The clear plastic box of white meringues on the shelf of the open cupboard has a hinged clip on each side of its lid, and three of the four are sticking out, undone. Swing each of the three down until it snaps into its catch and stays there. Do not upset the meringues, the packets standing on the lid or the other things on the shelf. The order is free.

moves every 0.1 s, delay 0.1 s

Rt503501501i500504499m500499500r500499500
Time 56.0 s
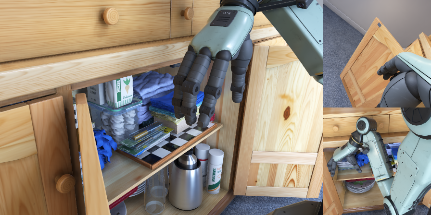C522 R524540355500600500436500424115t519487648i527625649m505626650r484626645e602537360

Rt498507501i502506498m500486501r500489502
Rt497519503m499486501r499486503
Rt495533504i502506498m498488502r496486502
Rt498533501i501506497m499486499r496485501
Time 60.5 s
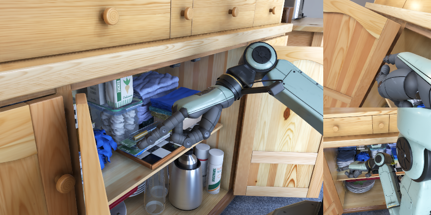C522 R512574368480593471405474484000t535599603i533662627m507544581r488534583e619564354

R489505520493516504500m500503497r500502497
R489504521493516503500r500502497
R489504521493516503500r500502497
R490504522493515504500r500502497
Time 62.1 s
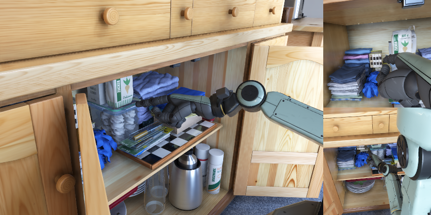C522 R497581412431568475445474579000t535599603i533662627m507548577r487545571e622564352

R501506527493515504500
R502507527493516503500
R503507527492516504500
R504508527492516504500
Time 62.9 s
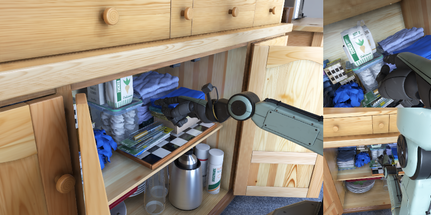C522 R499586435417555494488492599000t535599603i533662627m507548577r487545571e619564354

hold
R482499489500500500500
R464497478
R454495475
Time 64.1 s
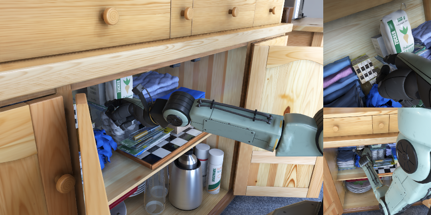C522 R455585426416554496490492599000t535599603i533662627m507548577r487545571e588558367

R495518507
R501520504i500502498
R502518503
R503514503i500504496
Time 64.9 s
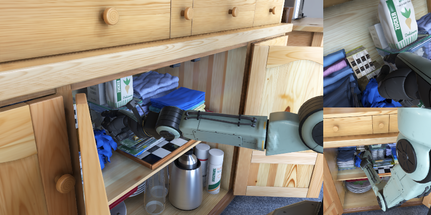C522 R452596431416554496490492599000t535599603i533664625m507548577r487545571e583556370

Ri498505495
Ri497505495
Ri496505495
R501499499i495504495
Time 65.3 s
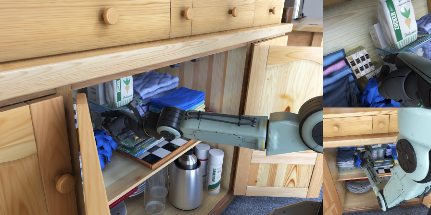C522 R452596431416555496490492599000t535599603i533663626m507548577r487545571e583556370

R504497493i495504495
R509495486i496504495
R520488480i501505495
R530483478i504503497
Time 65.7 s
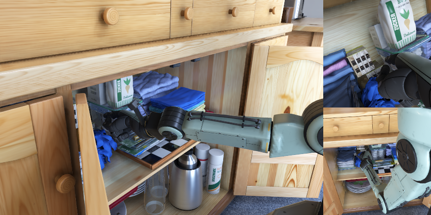C522 R454595428416555496490492599000t535599603i528664625m507548577r487545571e586557368

R535479491i504500500
R535478508i503496504
R530485523i501495505
R524495532
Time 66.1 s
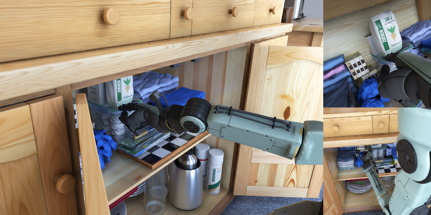C522 R469587424416555496491492599000t535599603i532665624m507548577r487545571e601562362

R516507527
R508516516
R502520507
R500520504
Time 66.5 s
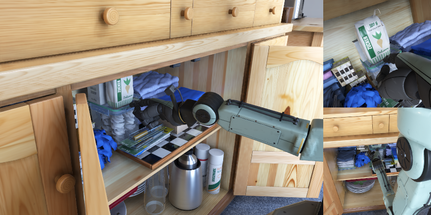C522 R476589435416554496490492599000t535599603i533662627m507548577r487545571e603562364

R499516503i499500499
R498511504
R498506503i500500499
R497502502i501500501
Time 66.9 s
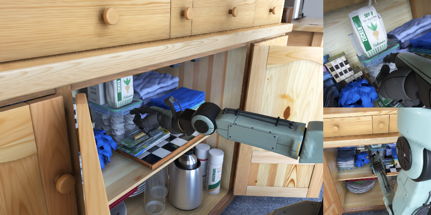C522 R476596437416554496490492599000t535599603i532661627m507548577r487545571e602562365

Ri501496504
Ri501495504
Ri501497502
R498500500i501502499
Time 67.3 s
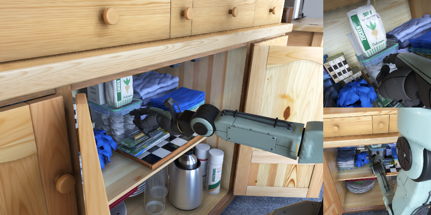C522 R476597437416554497491492599000t535599603i532658630m507548577r487545571e601562365

R499500501
R510494508i501506495
R524486518
R530479525i500505496
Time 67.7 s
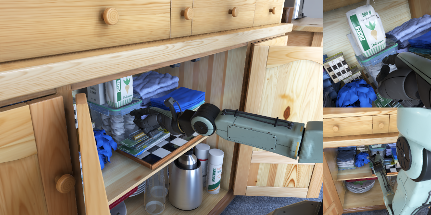C522 R477596439416554497491492599000t535599603i533660629m507548577r487545571e602562365

R528475529
R514479533i499500499
R499487537i499498502
R488494532
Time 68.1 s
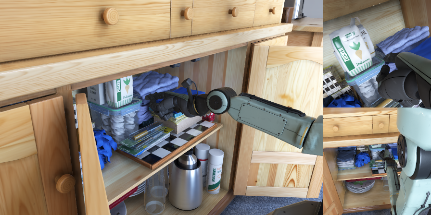C522 R488586451416554496490492599000t535599603i533664625m507548577r487545571e605562367

R482501523
R486509513i500499501
R494516506
R500520502
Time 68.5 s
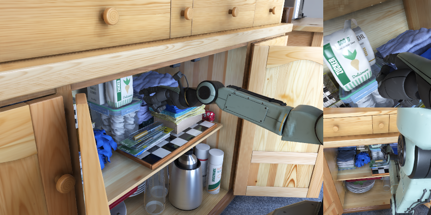C522 R482587462416554495490493599000t535599603i532662627m507548577r487545571e597559375

R501520500
R500516499
R498511498
R497507497
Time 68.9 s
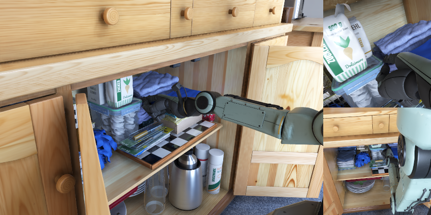C522 R482595463416554496490492599000t535599603i532662627m507548577r487545571e596559376

R497504497
R499502498
hold
hold
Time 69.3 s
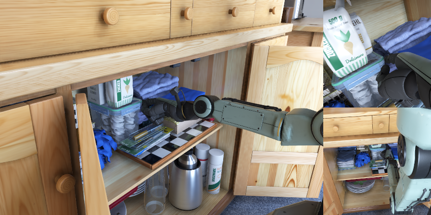C522 R481597462416554496490492599000t535599603i532662627m507548577r487545571e596559376

R507497496
R516493490
R524488481
R528484474
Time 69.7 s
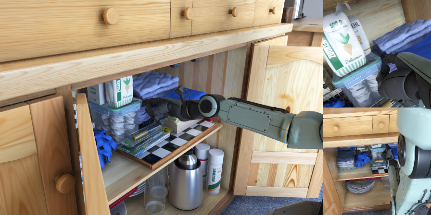C522 R486595459416555496491492599000t535599603i532662627m507548577r487545571e599560373

R528485468
R525487466
R521491468
R517494473
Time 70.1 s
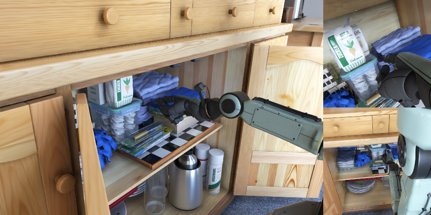C522 R498589445416555497491492599000t535599603i532662627m507548577r487545571e613564360

R509497484
R502499494
hold
R500500500
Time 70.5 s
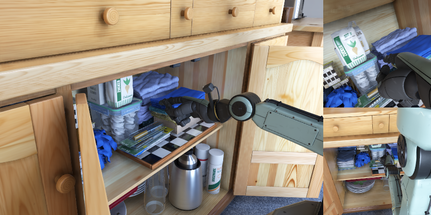C522 R501587439416555496491492599000t535599603i532662627m507548577r487545571e619564354

R502499499t496482521i498474516m500498520r500496519
R509497493t488430544i495440523m499526563r498521562
R518495486t488428540i496449518m498553568r497547569
R524492481t489435522i497469506m498555545r498553547
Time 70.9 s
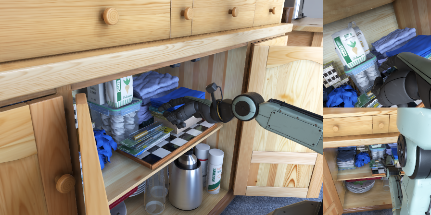C522 R504587437416555496490492599007t528561638i529620648m507554623r486548615e620564353

R525491479t494462504i499495500m499531511r499537515
R525492478t497476501i500504500m500518502r500518503
R525492479t499483500i500509500m500515501r499521502
R523493480t499485500i500510500m500516501r500520501
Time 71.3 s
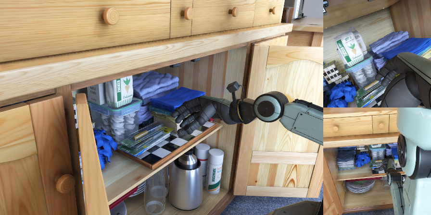C522 R515583427416555496491492599079t520507649i527608650m505605649r484599645e631563343

R520494483t499487500i500511500m500512500r500518500
R512496490t500488499i500510500m500511500r500513500
Rt500491499i500508499m500509500r500509500
Ri500504499r500506500
